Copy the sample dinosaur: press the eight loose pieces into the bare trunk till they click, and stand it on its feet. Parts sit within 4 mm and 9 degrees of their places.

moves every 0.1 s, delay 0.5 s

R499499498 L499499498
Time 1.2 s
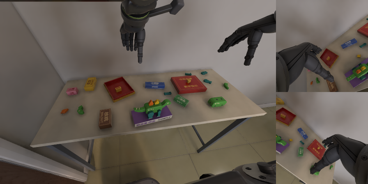C544 R580538333500600500479500598081t513490603i518589604m503590605r489590602l476588586e620521249 L500538336500600500521500402081t513510603i518411604m503410605r489410602l476412586e438498275

hold
Ri501500500r500491501l500498501
Rm501500500r500464495l502480506
Ri502500500m502500500r502446473l505455497 L499500499
R499499499r502457456l506449473
Rl503468461
Rl502489471
Rl501499488
Rr500500496l501500495
Rr500501497l500501497
Rr500501497l500501497 Li501500500r500509501l500502501
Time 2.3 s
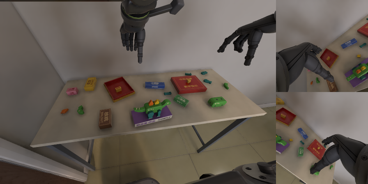C544 R580538333500600500479500598081t513490603i520589604m505590605r491536577l481543583e620521249 L500538336500600500521500402081t513510603i518411604m503410605r489410602l476412586e438498275

Rr500500499l500500499 Lm501500500r500536496l502520506
Li502500500m502500500r502554473l505545497
Lr502544457l506551473
Lr502520462l504533460
hold
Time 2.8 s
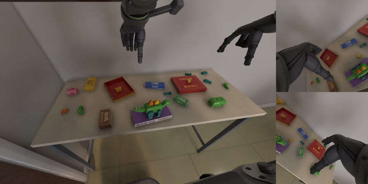C544 R580538333500600500479500598081t513489603i520589604m505590605r491534557l482532551e620521250 L500538336500600500521500402081t513510603i518411604m503410605r489410602l476412586e438498275

Ll500500488
Lr500500498l500499496
R499501500 Lr500500498l500500498
R498509505501500502500
R496522515502500505500e508521515 Lr500500498
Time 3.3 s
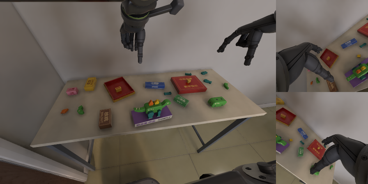C544 R580538333500600500479500598081t513489603i520589604m505590605r491534556l482533550e620521250 L500538336500600500521500402081t513510603i520411604m505410605r491467564l482468565e438498275

R491538526503499508500e513539526
R482553536505498512500e514556538
R469566541506496515500e512570543
R452571541508494518500e506579548
R436570537508492519500e497585549
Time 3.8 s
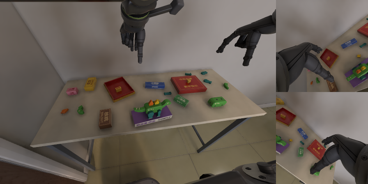C544 R580539334499600500479500598081t513489603i520589604m505590605r491534556l482533550e620521250 L500538336500600500521500402081t513511603i520411604m505410605r491467557l482467551e438498275

R423562529509491520500e488583546
R419550519509490520500e480576541
R425537510508491518500e477563533
R440524504506493514500e480548523 L499499498
R460513500504496509500
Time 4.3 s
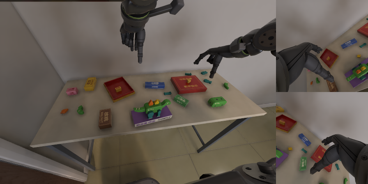C544 R572559347483598505476491597081t513489603i520589604m505590605r491534556l482533550e625542263 L500538336500600500521500402081t513511603i520411604m505410605r491467556l482468550e438498274

R479505499503498505500
R491501498
hold
hold
hold
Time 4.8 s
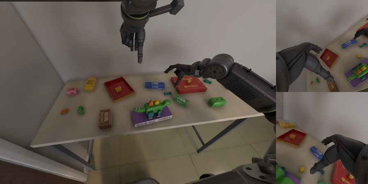C544 R541580356457590511469474591081t513489603i520589604m505590605r491534556l482533550e618571279 L500538336500600500521500402081t513511603i520411604m505410605r491467556l482468550e438498274

hold
hold
R499498498
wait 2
R499499498
hold
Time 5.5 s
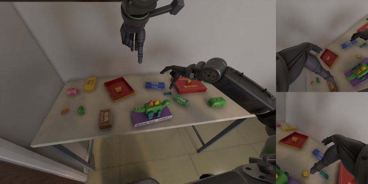C544 R538581356454588513468471590081t513489603i520589604m505590605r491534556l482533550e617575281 L500538336500600500521500402081t513511603i520411604m505410605r491467556l482468550e438498274

hold
B500499500
B500495501
B501487503
B502479506
B502472508
B503465509
B504458510
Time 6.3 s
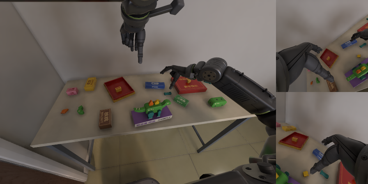C544 R538581356454588513468471590081t513489603i520589604m505590605r491534556l482533550e617575281 L500538336500600500521500402081t513511603i520411604m505410605r491467556l482468550e439498274

B504452512
B504447513
B505443514
B505440515
B505438516
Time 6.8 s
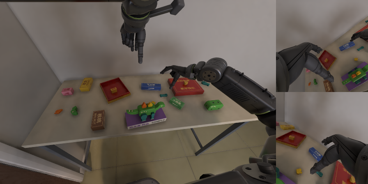C544 R538581356454588513468471590081t513489603i520589604m505590605r491534556l482533550e615575280 L500538336500600500521500402081t513511603i520411604m505410605r491467556l482468550e437498274

B506436517
B506436517
B506436516
B505438515
B505440515
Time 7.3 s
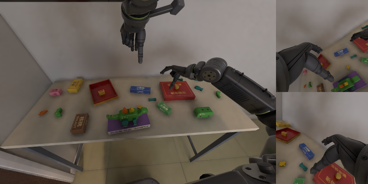C544 R538581356454588512469471590081t513489603i520589604m505590605r491534556l482533550e614575279 L500538336500600500521500402081t513511603i520411604m505410605r491467556l482468550e436498274

B505444514
B504448513
B504453512
B503459511
B503465509
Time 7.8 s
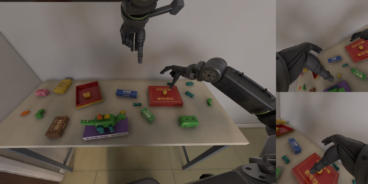C544 R538581356454588512469471590081t513489603i520589604m505590605r491534556l482533550e616575281 L500538336500600500521500402081t513511603i520411604m505410605r491467556l482468550e438498274

B502472507
B502480505
B501488503
hold
hold
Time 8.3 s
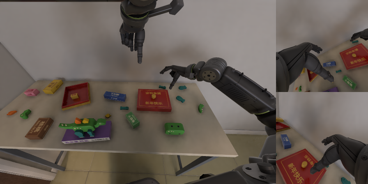C544 R537581356454588512468471590081t513489603i520589604m505590605r491534556l482533550e614575280 L500538336500600500521500402081t513511603i520411604m505410605r491467556l482468550e436498274

hold
hold
hold
Rt500503501i500494501m500497500 L501499498499503501500t500497501i500506501m500503500
Rt500509501i500492501m500491500 L500497496497506503500t500491501i500512501m500509500e503498498
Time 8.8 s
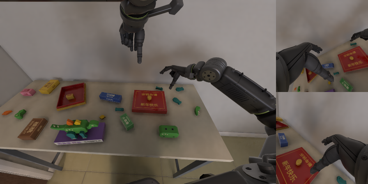C544 R537581356454588512468471590081t513489603i520589604m505590605r491534556l482533550e616575281 L499538336500600500521500402081t513511603i520411604m505410605r491467556l482468550e437498274

Rt500512501m500488500 L501495494493513505500t500488501i500514501m500512500e508495495
Rt500506500i500495500m500495500 L503495493490519508500t500488500i500505500m500512500e513492493
Rt500504500i500495500m500495500 L507496491487526510500t500496500i500504500m500505500e517493494
Rt500504500i500497500 L509497490485532511500t500498500i500499500m500501500e520494496
Rt500513501i500494501m500492500r500500498l500500498 L510499490483536511500t500492500i500505500m500504500r500499499l500499499e519500501
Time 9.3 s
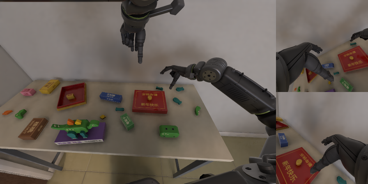C544 R538581356454588512469471590081t513491604i520585605m505588605r491534556l482533550e616575281 L500538336499600499520499402081t513509604i520415605m505412605r491467556l482468550e438498274

Rt500503500i500499500m500499500r500500499l501500500 L510501489483538510500t500497500i500501500m500502500e516506508
Rt500497500 L510504489484540509500t500494500i500503500m500504500e515509511
Rr500500501l500500501 L510507488484542508500t500502500i500499500m501500500l501500501e516507509
L510510488485543506500m500499500e516506506
L510512487486544504500m500499500e516505505
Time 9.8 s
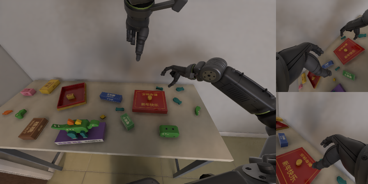C544 R538581356454588513469471590062t513502605i520577605m505577605r491534556l482533550e617575281 L502537333484598486490484402060t513497605i520425606m505424605r491467556l482468550e443495272

L511514486487545502500e513506506
L510516486487546500500e511507507
L510518486488546498500e507510511
L509520486489546495500e503512513
L509523486490546493500e497517516
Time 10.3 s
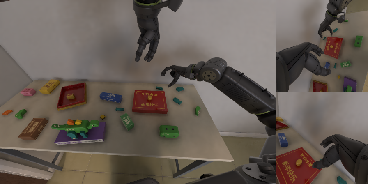C544 R538581356454588513468471590062t513502605i520576605m505576605r492533555l482533550e617575281 L506539329462590479444460427055t513494605i520427606m506426605r492466555l482467550e449497274

L508526486491545491500e492521520
L507529486492545489500e487528524
L507531485493545487500e484533527
L507533485495544484500e480540529
L507536485496543482500e480543528
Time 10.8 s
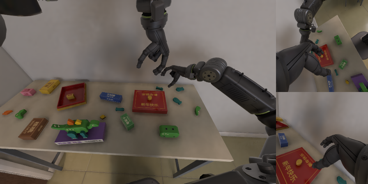C544 R538581356454588513468471590062t513502605i520576605m505576605r492533556l482533550e616575281 L510546324454588492414453482056t513494605i520426606m505426605r492466555l482467550e453500277

L506539486497542480500e481542524
L505542486498542478500e483542521
L505544487499541476500e483545519
L505547487500540474500e483553519
L505551487501538472500e482559517
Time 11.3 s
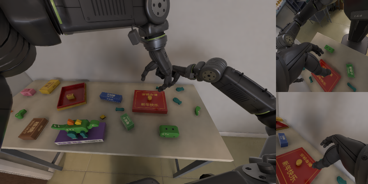C544 R538581356454588513469471590062t513502605i520576605m505576605r492533556l482533550e616575281 L514559319469595508415469542056t513494605i520426606m505426605r492466555l482467550e447510286

L505554487502536470500e482564514
L505558487503535468500e484568510
L506560487504533467500e487570506
L505559488504529469500e490567501
L505554490504524472500
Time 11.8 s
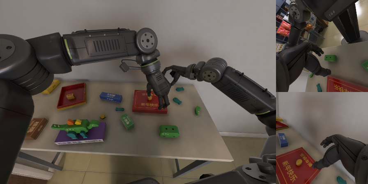C544 R538581356454588513468471590062t513502605i520576605m505576605r492533556l482533550e617574281 L518576315507599513446492584056t513494605i520426606m505426605r492466555l482467550e440527295

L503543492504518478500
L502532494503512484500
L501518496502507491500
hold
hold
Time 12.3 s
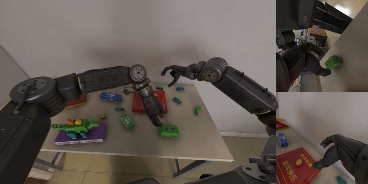C544 R538580356454588513468471590062t513502605i520576605m505576605r492533556l482533550e617574281 L522599310552585503489503599056t513494605i520426606m505426605r492466555l482467550e433553299

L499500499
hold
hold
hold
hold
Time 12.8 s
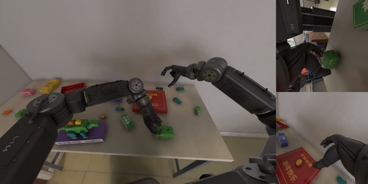C544 R538580356454588513468471590062t513502605i520576605m505576605r492533556l482533550e617574281 L523609308567575497503500600056t513494605i520426606m505426605r492466555l482467550e433568297

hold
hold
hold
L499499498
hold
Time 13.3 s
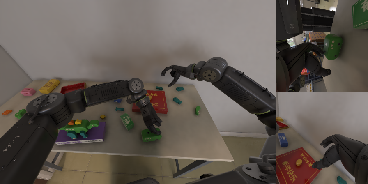C544 R538580356454588513468471590062t513502605i520576605m505576605r492533556l482533550e617574281 L523609308567575497504500600056t513494605i520426606m505426605r492466555l482467550e433568297

hold
L499499498
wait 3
L496496503
L491492508500499499500
L483484517501498499500
L475478523501496499500e487487499
L466476522501495500500e478485496
L459479515500493500500e468486492
L458488497500492500500e458494486
L461499479500492500500e451498480
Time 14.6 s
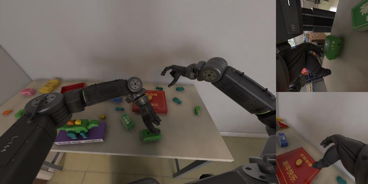C544 R538580356454588513468471590062t513502605i520576605m505576605r492533556l482533550e617574281 L521607309567574498503500600056t513494605i520426606m505426605r492466555l482467550e432567297

L470510463500493500500
L479516456500494500500
L488516460
L493513469499498500500
L497508481
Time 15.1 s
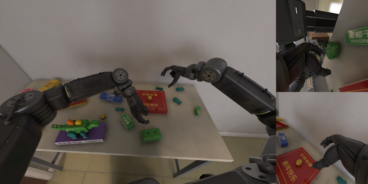C544 R538581356454588512468471590062t513502605i520576605m505576605r492533556l482533550e617574280 L508600315567574504495499600056t513494605i520426606m505426605r492466555l482467550e422563295

L498504490
hold
hold
hold
hold
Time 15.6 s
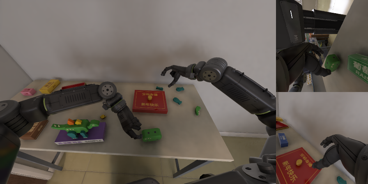C544 R538580356454588513468471590062t513502605i520576605m505576605r492533556l482533550e617574281 L501605302567574509488499599056t513494605i520426606m505426605r492466555l482467550e407565287

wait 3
L500502498
L501506497
L503512495
L506516495e505506502
L509520495
L511521496
L512519498
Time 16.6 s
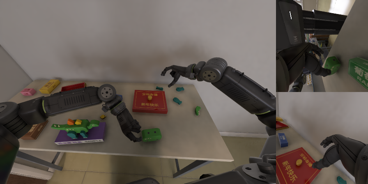C544 R538581356454588513468471590062t513502605i520576605m505576605r492533556l482533550e617574281 L501606300567574508488500599056t513494605i520426606m505426605r492466555l482467550e406566286

L511516499
L509512500501499500500
L507507499
L504504499
hold
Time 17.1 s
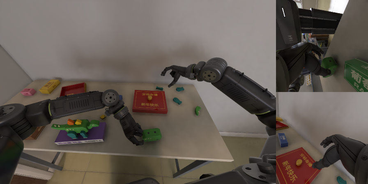C544 R538581356454588513468471590062t513502605i520576605m505576605r492533556l482533550e617574281 L504613299567574508488500599056t513494605i520426606m505426605r492466555l482467550e408569287

L500500499500500500500
hold
hold
Lt500497500i500502500m500503500
Lt500495500i500504500m500505500
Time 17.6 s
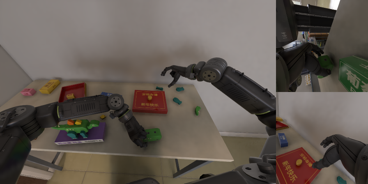C544 R538581356454588513468471590062t513502605i520576605m505576605r492533556l482533550e617574281 L507618299567574509487500599056t513494605i520426606m505426605r492466555l482467550e411572288

Lm500505500
L499500499t500496500i500504500m500505500
Lt500496500i500504500m500505500
Lt500496500i500504500m500505500
Lt500496500i500505500m500505500
Lt500496500i500505500m500505500
Lt500501500i500506500m500501500
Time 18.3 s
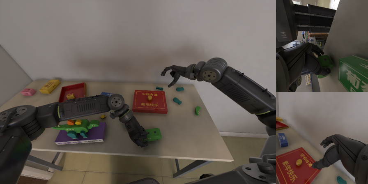C544 R538581356454588513468471590062t513502605i520576605m505576605r492533556l482533550e617574281 L507618299566574509487500599048t513491605i520429606m505430605r492466555l482467550e411572288

Li500506500
Lt501486498i500506499m500507498r500500499l500500499
Lt502470492i499511497m499514496r500500497l500500498
L499499499t504459485i498517495m499518493
L499496499t504462485l501500498
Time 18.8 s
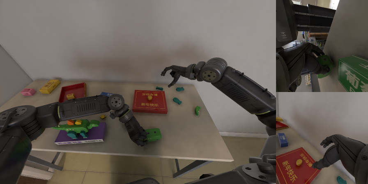C544 R538581356454588513468471590062t513502605i520576605m505576605r492533556l482533550e617574281 L507618299566574509487500599038t513487605i520436606m505437606r492466555l482467550e411573288

L499491499t504462485i498520494m500520492r500500498l501500498
L499483499r500500498e499489502
R499499498 L499475499r500500498l500500498e497485502
R497498496501499500500 L496468499499498501500e494480501
R494497493501498499500 L491463499497495502500r500500498l500500498e491478499
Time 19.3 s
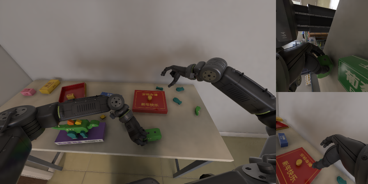C544 R538581356454588512468471590062t513502605i520576605m505576605r492533556l482533550e617574281 L507618299566574509487500599034t513485604i520438605m505438605r492466553l482467549e411573288

R488495486503496497500 L482461502494489505500
R481493479504494496500 L473461504491483508500
R473490472507490494500 L463463508487475512500r500499498l500499498
R466488468508488493500 L456466510484469514500e466468477
R460488467510486492500 L453468512481464515500e467468473
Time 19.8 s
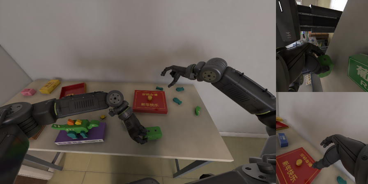C544 R538581356454588513468471590062t513502605i520576605m505576605r492533556l482533550e617574280 L507611299566574509487500599034t513485605i520438605m506438605r492466550l482467546e410568289

R457487467511485491500 L453470514479462515500e470469472
R455488468512484490500 L455472515478462513500e472472471
R454487469513484489500 L457473517478461512500r500499499l500499500e477476473
R453487470514483489500e468500537 L459474518477461510500e480477474
R452487471515483488500e468489539 L461476518477461509500e484480476
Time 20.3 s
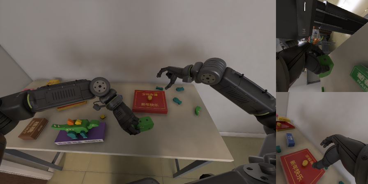C544 R530578348458590514458467585062t513502605i520576605m505576605r492533556l482533550e616575282 L496597302553583514462509592034t513485605i520438605m506438605r492465548l482466543e401557284

R453487472516483487500e468479539 L464478519476461507500e487483478
R453488472518483487500e466473539 L466479520476460506500e488484481
R454489474519483486500e464468537 L469480521476460504500e491485483
R455491475520483485500e462464534 L471481521476460502500e492486483
R457492478521483485500e462460530 L473482522476460500500e494488486
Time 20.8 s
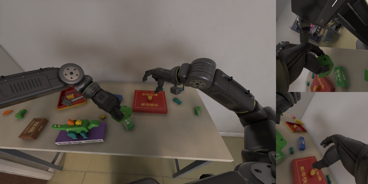C544 R513574336467592522437462568062t513502605i520576605m505576605r492533556l482533550e606579294 L477586308530595509418520554034t513485605i520438605m506438605r492465547l482465543e390546272

R459494480521483485500e462457525 L475483522476461498500
R462496483522484484500e464456521 L477485524476461497500e495499491
R465498486522485484500e464454516 L480487524477461495500e496500493
R467501489522486484500e466453512 L483489524477461493500e496499492
R470502492522487484500e467452507 L485490525477461492500e497496493
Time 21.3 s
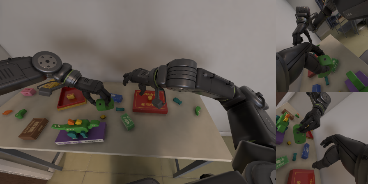C544 R496569327477590536419462544062t513502605i520576605m505576605r492533556l482533550e592569310 L465579315522597492402522502034t513485605i520438605m506438605r492464547l482465543e385539264

R473504496523487484500e469452503 L488491524476461490500e498500496
R476505499524488484500e470460501 L491492525476462488500
R478507503524488484500e472471501 L494494525477462486500
R480508505524489484500 L497496526478462484500e499501499
R482509509524489484500 L500497526478463482500e500502501
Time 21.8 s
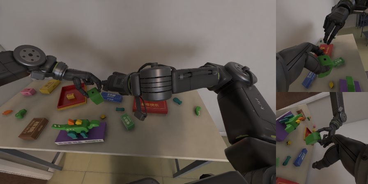C544 R479567321487579560404475512062t513502605i520576605m505576605r492533556l482533550e577551318 L455572325537589474422515440034t513485605i520438605m506438605r492464547l482465543e383537260

R484510512524490484500 L503499526479464481500
R487510515523491485500 L506501524481467481500
R489510516520493486500 L508501522484471482500e504499507
R493508514516495489500 L509502517488477486500e504499507
R495506510511496493500 L509502512491484490500
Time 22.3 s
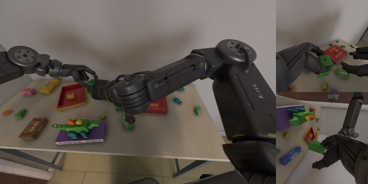C544 R469569322491558581401497490062t513502605i520576605m505576605r492533556l482533550e564536320 L452569336565571474465498406034t513485605i520438605m506438605r492464547l482465543e383537258

R498503505506498496500 L506501506495490494500
R500501502 L504499502
hold
Lt505462484r499499500
hold
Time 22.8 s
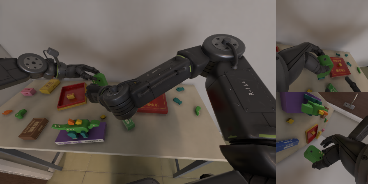C544 R463573328490534594404522482062t513502605i520576605m505576605r492533556l482533550e556533320 L454569346588547493504476403034t513485605i520438605m506438605r492464547l482465543e383536259

hold
hold
hold
hold
hold
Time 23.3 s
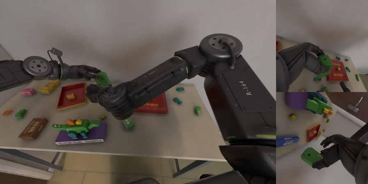C544 R463573330489529595405527481062t513502605i520576605m505576605r492533556l482533550e555533320 L456569348591542498511472405034t513485605i520438605m506438605r492464547l482465543e384536260

hold
R502500499 L503499499
hold
hold
R502499499
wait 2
R501500501
R500501504501500501500
R499503509
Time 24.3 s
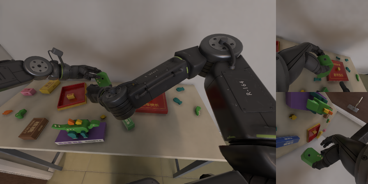C544 R463574330489529595405526481062t513502605i520576605m505576605r492533556l482533550e555533320 L456569348591542498511472405034t513485604i520438605m506438605r491464547l482465543e384535260

R499503512501500502500
R499504515
R499505516
R499505517
R499505517
R499504516
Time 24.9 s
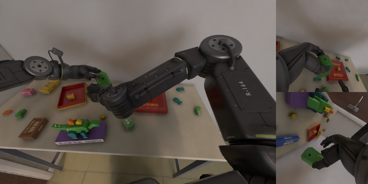C544 R463574332489528595405526481062t513502605i520576605m505576605r492533556l482533550e556534320 L456569348591542498511472405034t513485604i520438605m506438605r491464547l482465543e384535260

R499503513
R500502510
R500501507
hold
R501500501
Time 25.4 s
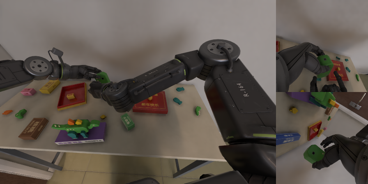C544 R462576339489528595405525482062t513502605i520576605m505576605r492533556l482533550e557537321 L456569348591542498511472405034t513485604i520438605m506438605r491464547l482465543e384535260

hold
hold
Rt500503500i500495500m500495500
hold
Rt500503500i500495500m500495500 Lt506462484
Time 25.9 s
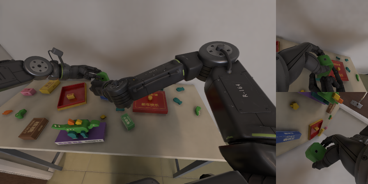C544 R461577342489528595405525482062t513502605i520576605m505576605r492533556l482533550e558538321 L456569348591542498511472405034t513485604i520438605m506438605r491464547l482465543e384535260

Rt500503500i500495500m500495500
Rt500503500i500495500m500495500
Rt500503500i500495500m500495500
Rt500503500i500495500m500495500
Rt500499500i500499500m500499500
Rt501515499i499493499m500493498r500500499l500500499
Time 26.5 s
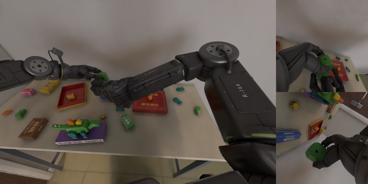C544 R461577342489528595405525481054t513505605i520571605m505571605r492533556l482533550e558538321 L456569348591542498511472405034t514485604i520438605m506438605r491464547l482465543e384535260

Rt502532493i499486497m500486495r500500497l501500498 Lt502462485m498520492
Rt504543486i498479495m499480493
Rl501501498
Rt503542485i498476494m499477492r500500498l501500498
Rr500500498
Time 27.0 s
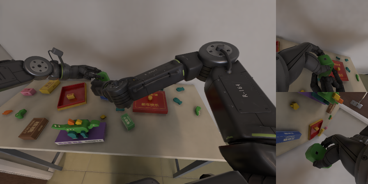C544 R461577342489528595405525481048t513506605i520566605m505567606r492533556l482533550e558538321 L456569348591542498511472405034t516485604i520438605m506439605r491464547l482465543e384535260

Rr500500498l500500498
hold
Rr500500498l500500498
Lt502462484
Rr500497504l502498504
